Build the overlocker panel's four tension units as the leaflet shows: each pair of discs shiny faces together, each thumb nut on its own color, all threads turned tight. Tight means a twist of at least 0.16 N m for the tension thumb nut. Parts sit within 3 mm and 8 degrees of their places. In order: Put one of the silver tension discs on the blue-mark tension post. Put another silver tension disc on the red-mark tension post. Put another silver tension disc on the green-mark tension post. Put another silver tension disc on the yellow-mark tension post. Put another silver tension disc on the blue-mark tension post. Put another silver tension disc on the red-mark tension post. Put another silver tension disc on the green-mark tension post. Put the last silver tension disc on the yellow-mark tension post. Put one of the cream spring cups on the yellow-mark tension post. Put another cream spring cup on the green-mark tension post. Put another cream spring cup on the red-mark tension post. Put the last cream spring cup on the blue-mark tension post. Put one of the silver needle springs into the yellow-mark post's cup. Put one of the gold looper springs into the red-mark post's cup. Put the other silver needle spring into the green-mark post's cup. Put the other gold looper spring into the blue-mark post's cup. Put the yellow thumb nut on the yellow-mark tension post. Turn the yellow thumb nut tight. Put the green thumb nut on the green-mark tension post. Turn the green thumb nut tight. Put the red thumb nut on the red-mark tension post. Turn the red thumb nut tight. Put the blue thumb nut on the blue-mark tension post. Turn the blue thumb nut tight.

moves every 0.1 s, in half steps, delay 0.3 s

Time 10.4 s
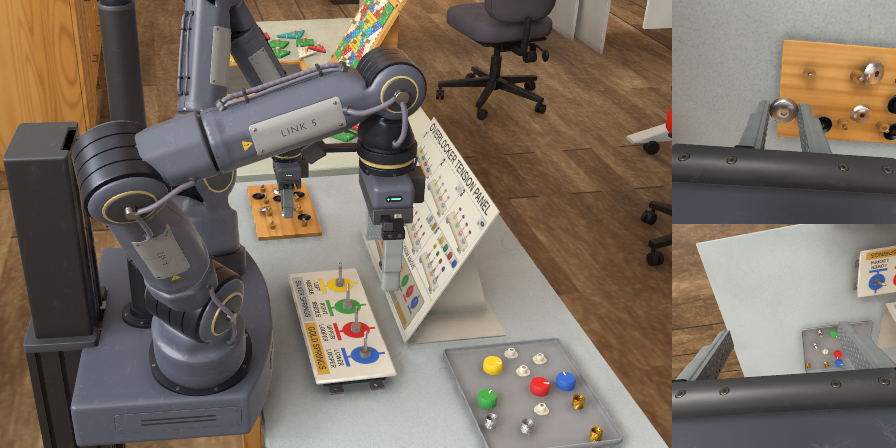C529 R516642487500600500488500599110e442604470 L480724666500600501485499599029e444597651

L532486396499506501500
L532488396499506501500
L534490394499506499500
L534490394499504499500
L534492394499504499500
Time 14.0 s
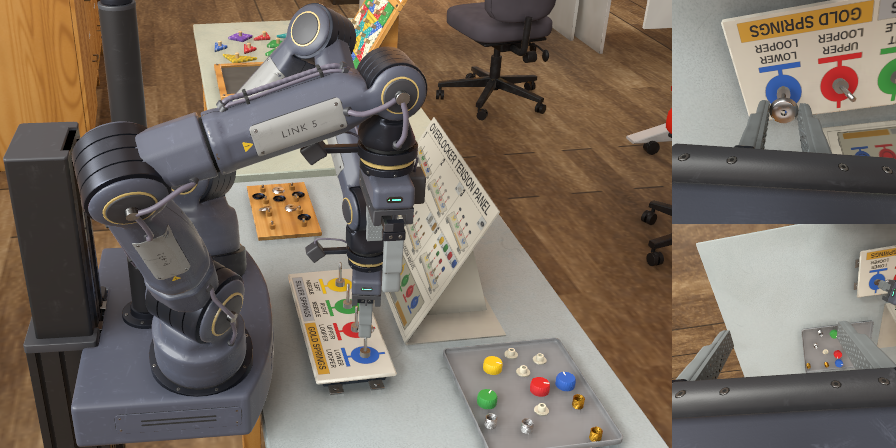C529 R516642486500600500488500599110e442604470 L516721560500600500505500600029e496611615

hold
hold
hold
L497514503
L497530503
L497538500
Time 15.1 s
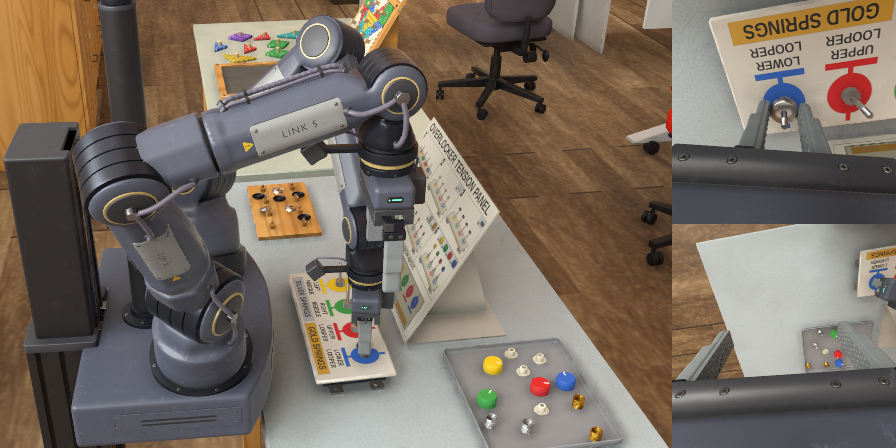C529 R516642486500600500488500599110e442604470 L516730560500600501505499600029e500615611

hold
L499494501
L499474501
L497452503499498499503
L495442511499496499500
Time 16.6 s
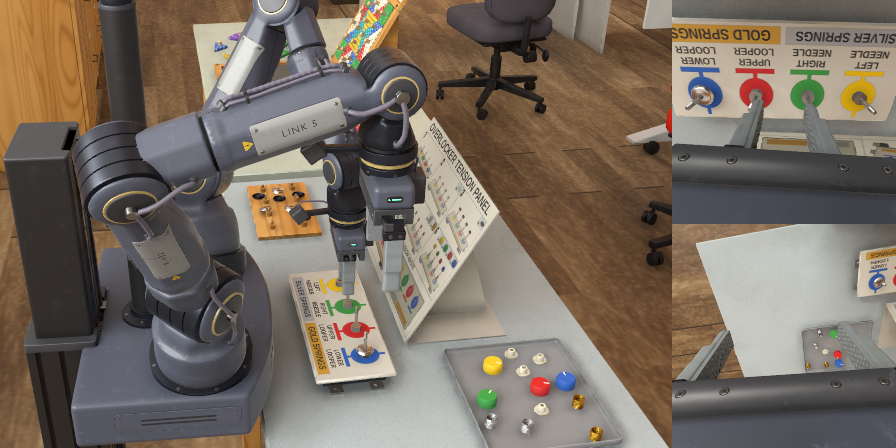C529 R516642486500600500488500599110e442604470 L506717594500600500485500599041e476601638

L466502614501484501500
L466504614501482501500
L468504613501482499500
L469504611501482499500
L466504614501482501500
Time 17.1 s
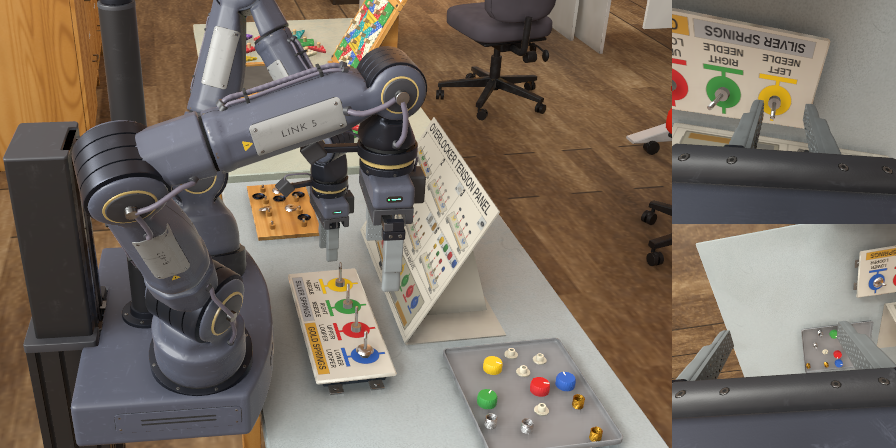C529 R516642487500600500488500599110e442604470 L497718625500600499469500595041e457598648

L469506611501484501500
L471506613500484500500
L469508614501484499500
L468508615503482500500
L469508611501482501500
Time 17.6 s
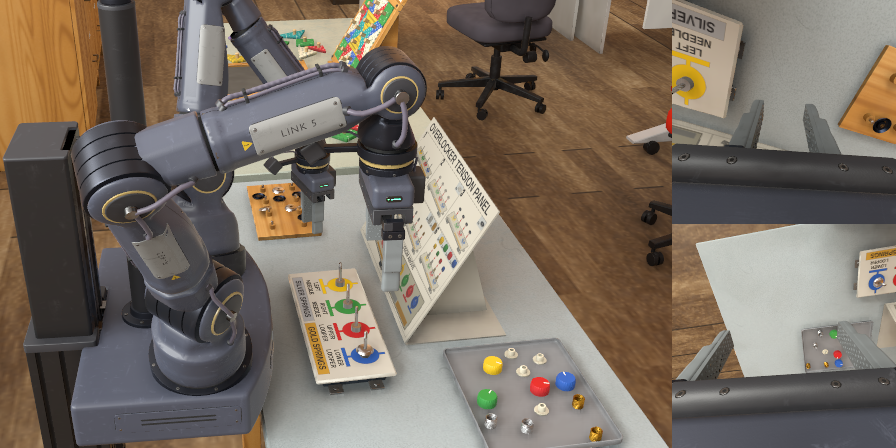C529 R516642487500600500488500599110e442604470 L490719651500600499456501590041e445596650

L471510613501484501500
L469512611500484500500
L469512614501482499500
L469512611503482500500
L470514610501484501500
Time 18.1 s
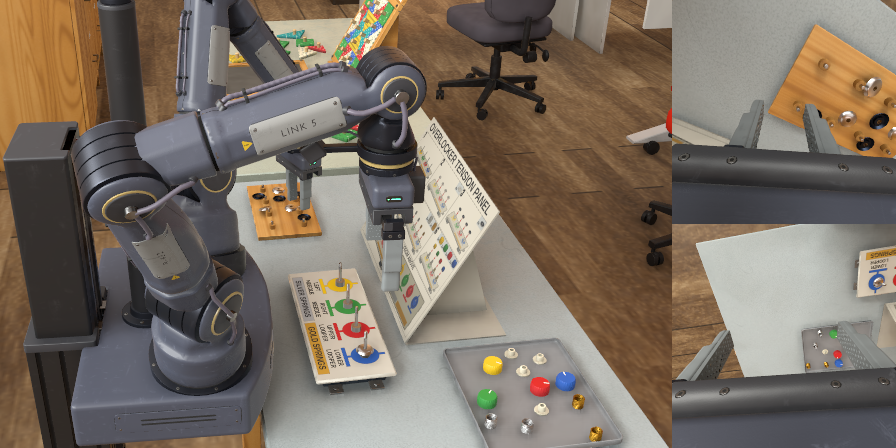C529 R516642487500600500488500599110e442604470 L482722680500600499443500582041e446599654

L469516608500484500500
L469520608500484500500e510538553
L469522606503484500500
L474526594503486500500
L481526570501490499500
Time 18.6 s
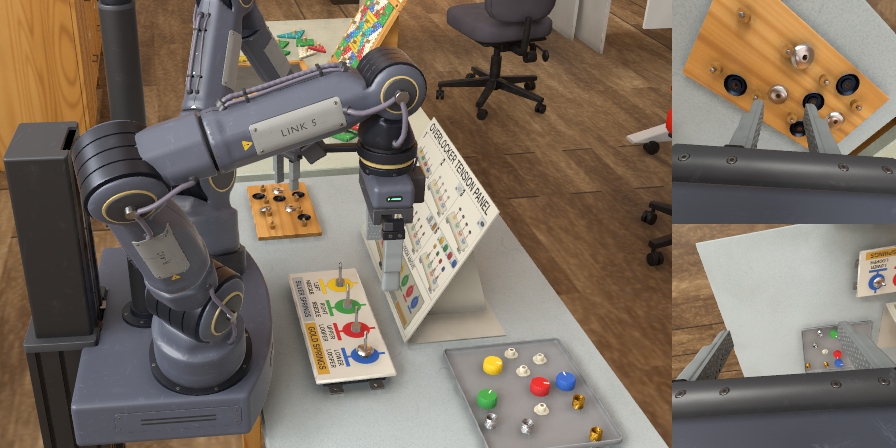C529 R516642487500600500488500599110e442604470 L475726709500600499431500573041e451606666

L487524543500494500500
L492514520
hold
hold
L500498497
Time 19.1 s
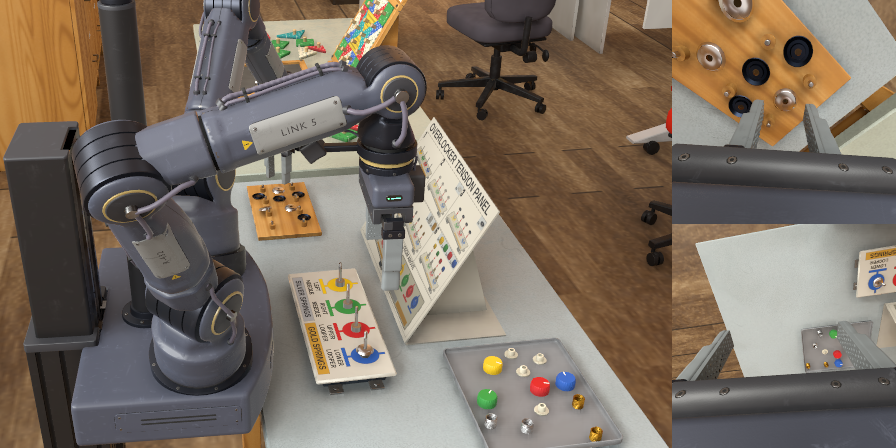C529 R516642487500600500488500599110e442604470 L470732725500600499426500567041e453615676

hold
hold
L500498497
L500498494
hold
hold
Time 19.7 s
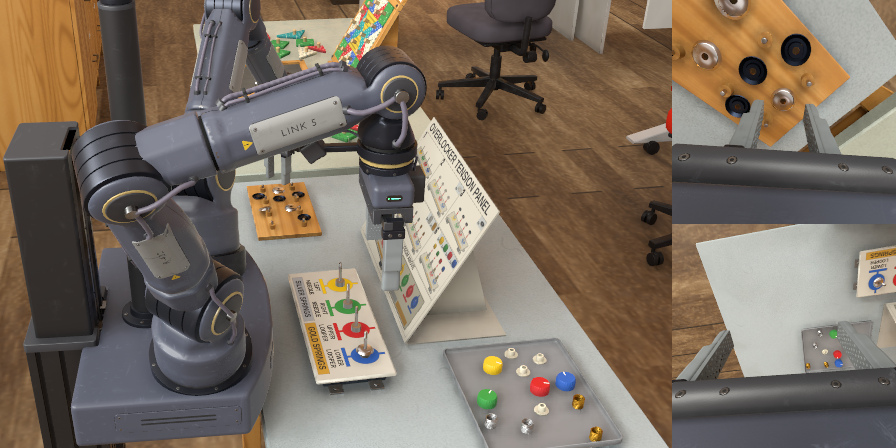C529 R516642487500600500488500599110e442604470 L470732725500600500426500567041e453615675

hold
L499510499
L499522499
L499530499
L499528499
L499520499
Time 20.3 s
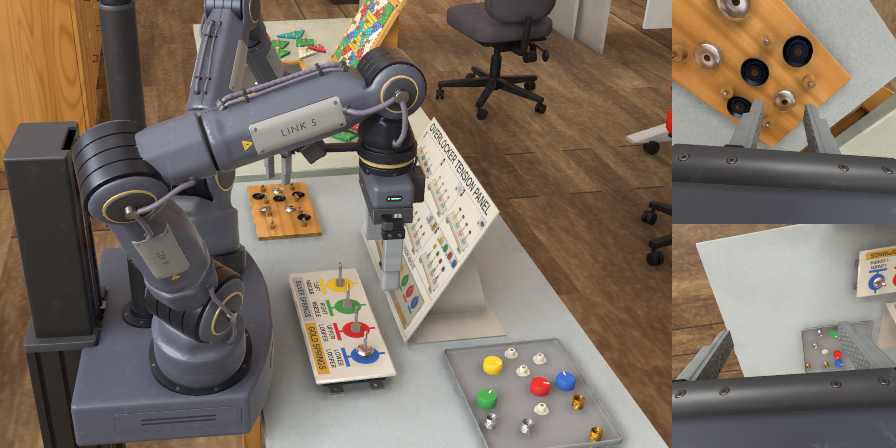C529 R516642487500600500488500599110e442604470 L470733724500600500426500567041e453616676

L499512499
hold
hold
L500498500500500500480
hold
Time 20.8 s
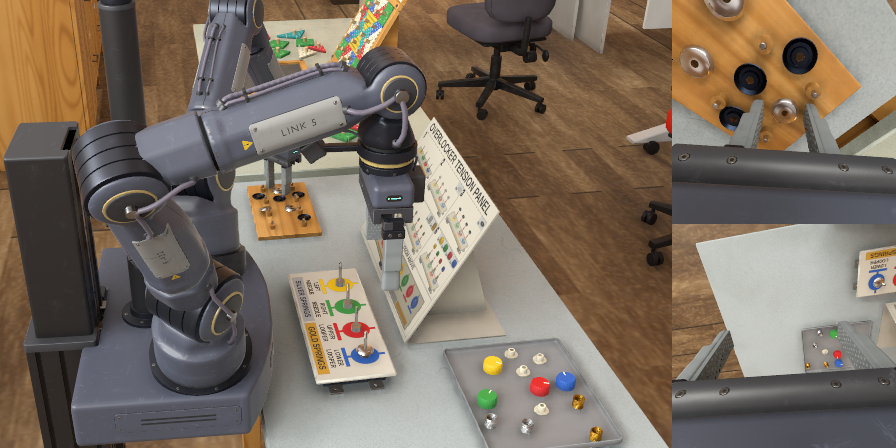C529 R516642487500600500488500599110e442604470 L470739724500600500426500567041e454619679

hold
hold
hold
hold
L499496499
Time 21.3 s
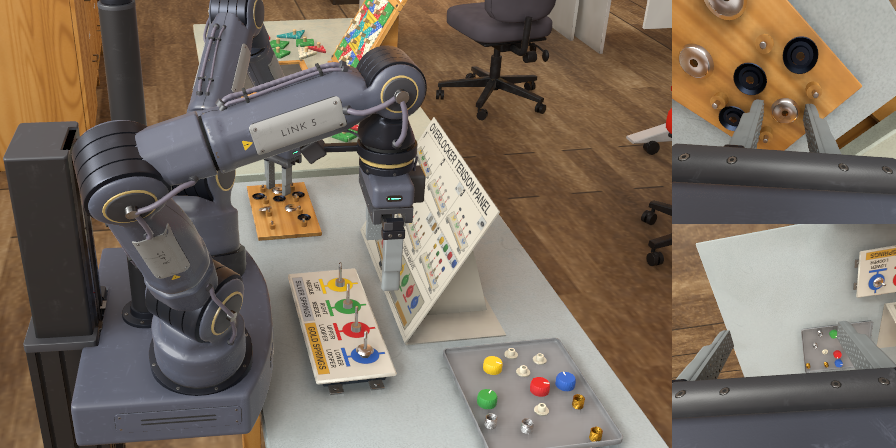C529 R516642487500600500488500599110e442604470 L470739724500600500426500567030e454619679

L497478497500502500500
L500456492500506500500
L508446469500510500500
L517448439500514500500
L522458413500516500500
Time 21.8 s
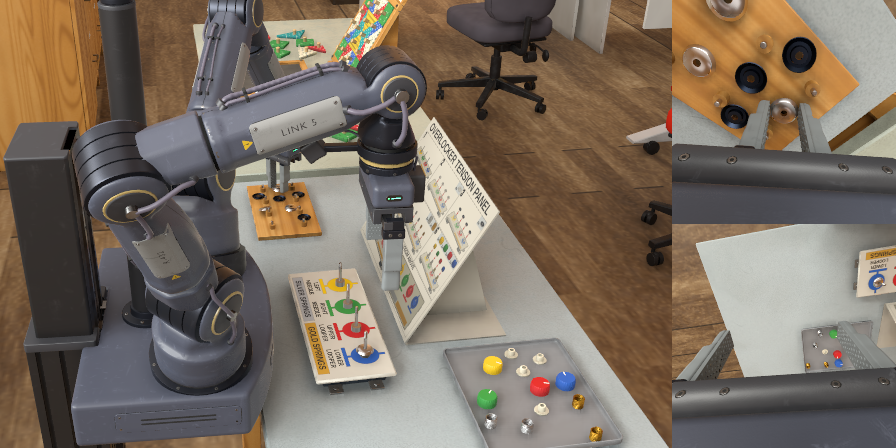C529 R516642487500600500488500599110e442604470 L471733723500600500428500569029e453616676

L528466397500516500500
L531474389500516500500
L531478389499514499500
L530482390499514499500
L530484390497516500500
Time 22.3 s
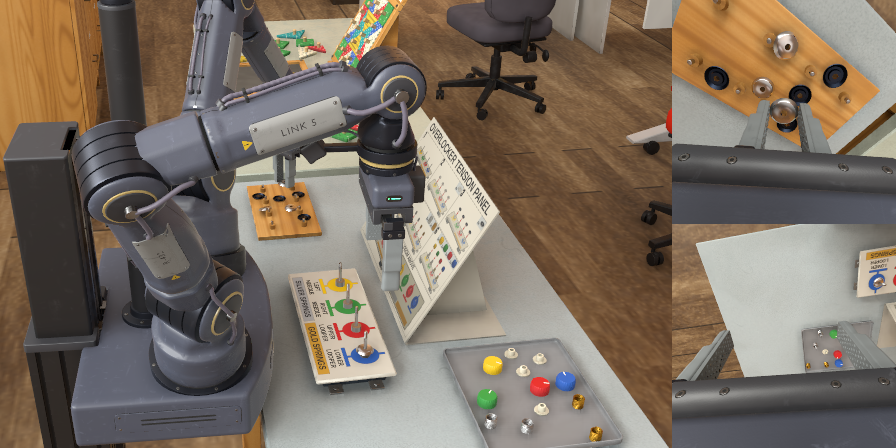C529 R516642487500600500488500599110e442604470 L478724699500600501438499578029e450604662

L531486389499516501500
L531486389500514500500
L530488390500514500500
L530490390499516499500
L530492390499516499500
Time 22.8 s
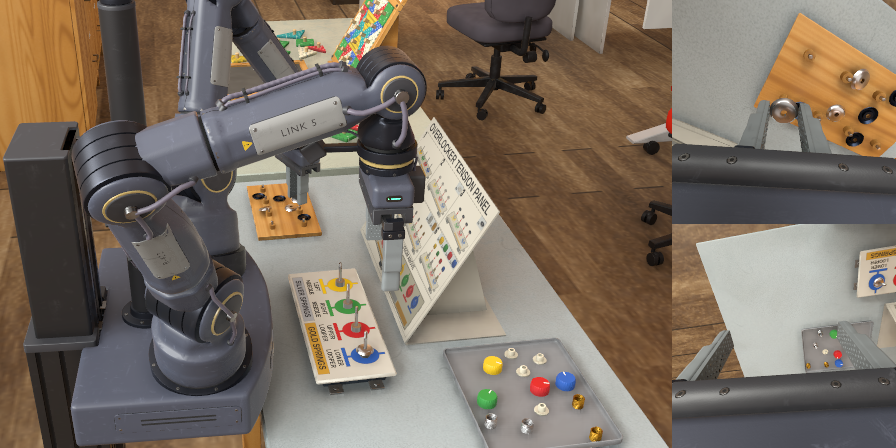C529 R516642487500600500488500599110e442604470 L485721674500600501447499585029e446598652

L530492390499514499500
L530492390499514501500
L530494390499514501500
L531496389497514500500
L532496387499516499500
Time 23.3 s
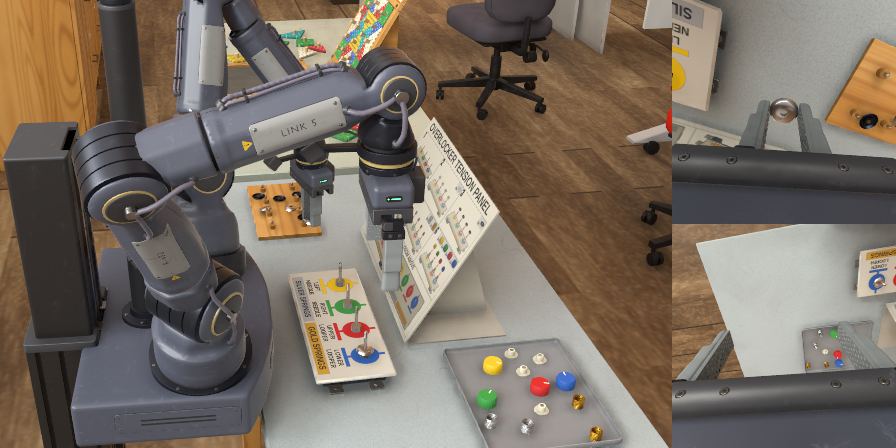C529 R516642487500600500488500599110e442604470 L494718643500600501460499592029e447597649

L532496387499516499500e563510491
L531496389499514499500
L531498389497514500500
L531498389499516501500
L530500390500516500500
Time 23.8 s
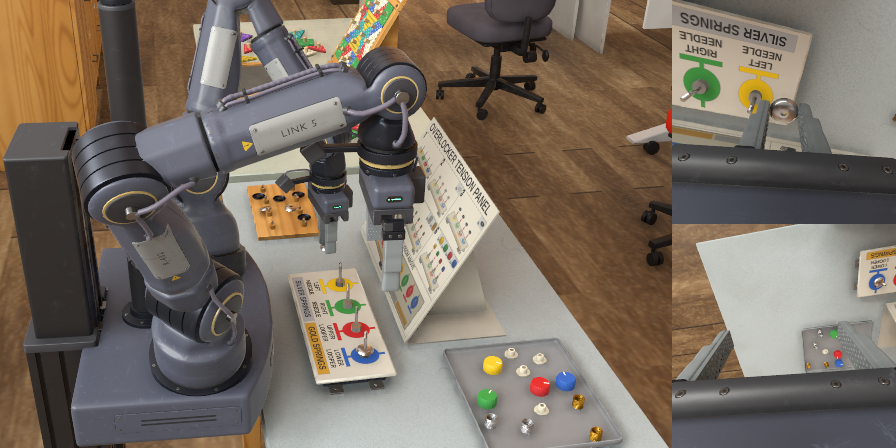C529 R516642487500600500488500599110e442604470 L501718617500600501472500596029e461598647

L531502392499514499500
L528504395499514499500
L526506406499512499500
L519508427500508500500
L511510453500506500500
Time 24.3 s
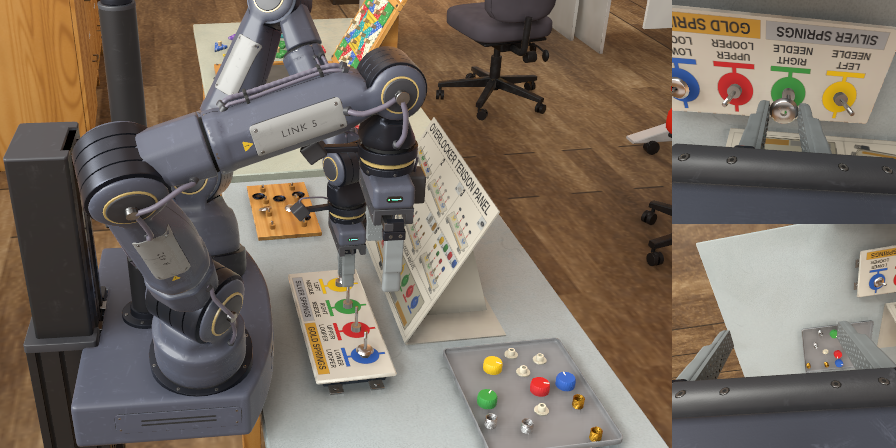C529 R516642486500600500488500599110e442604470 L509718589500600500485500599029e481602634

L505506477
hold
L499498501
hold
hold
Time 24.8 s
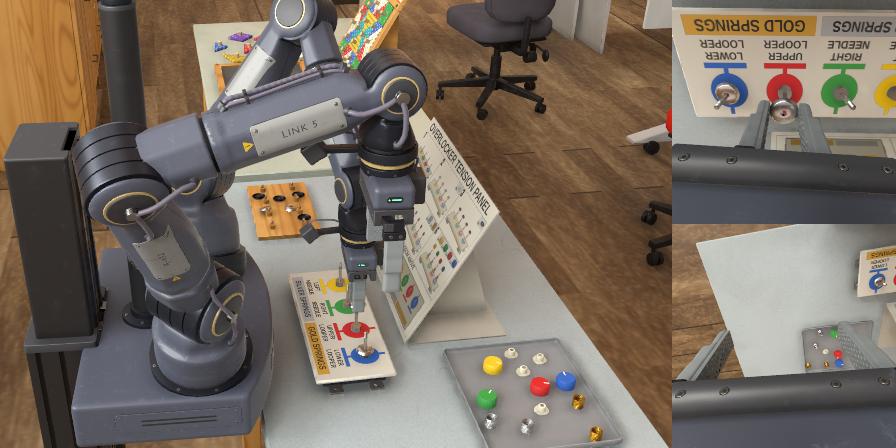C529 R516642486500600500488500599110e442604470 L513720578500600501490499599029e488605626

hold
L497500503
L496500504
hold
L497498503
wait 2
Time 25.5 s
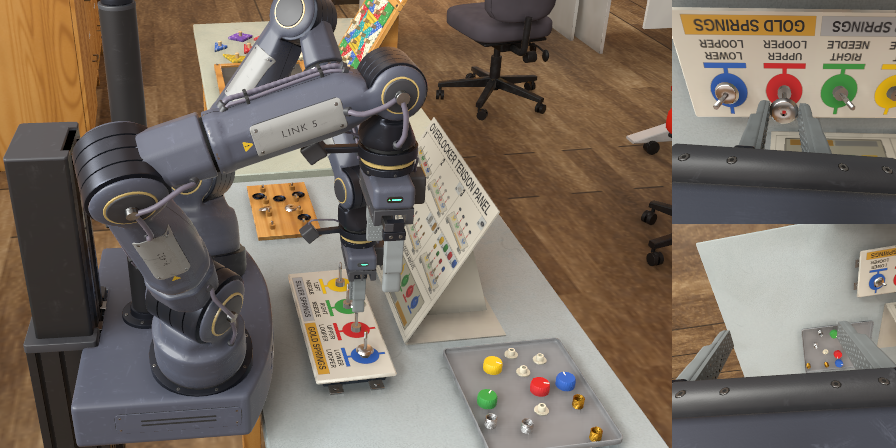C529 R516642486500600500488500599110e442604470 L512720578500600501490499599029e488605626

L496502502
L496504502
L496508502
L497512503
hold
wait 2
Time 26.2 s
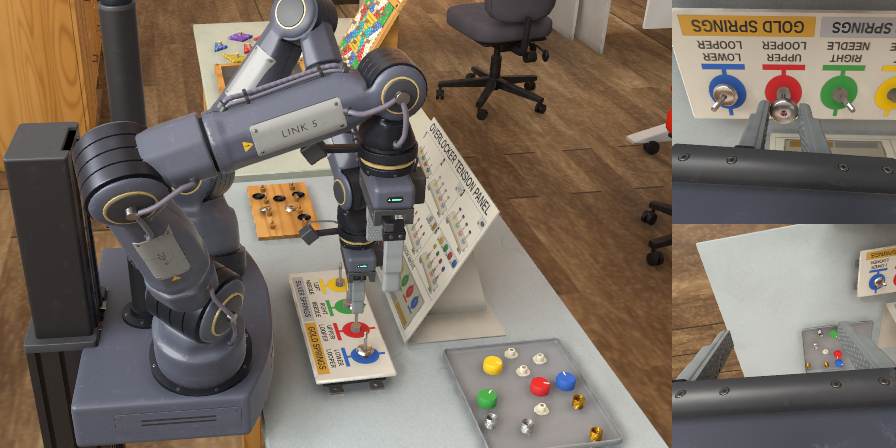C529 R516642486500600500488500599110e442604470 L512722578500600501490499599029e488606626

L497514500
L497530500e522516494
L497538500e527520489
L497538503e524518487
L499526501e515510487
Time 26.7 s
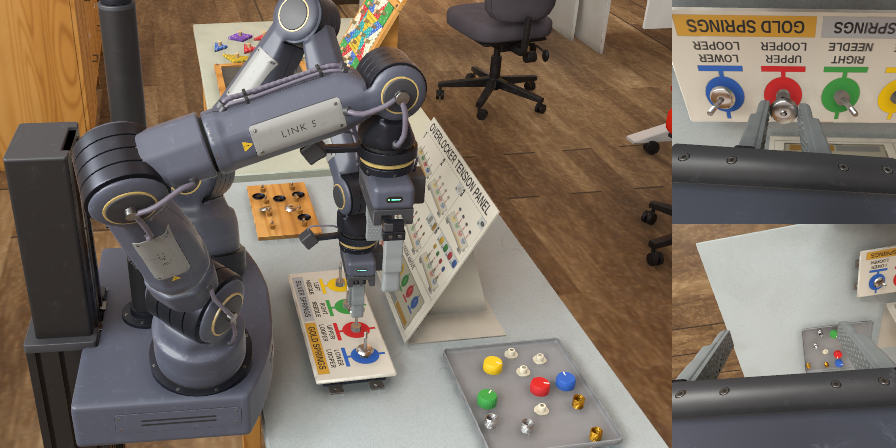C529 R516642486500600500488500599110e442604470 L512726578500600501490499599029e491607625

L499514501499500499510e510506493
L499504501500500500509e504502498
Le501500499
hold
hold
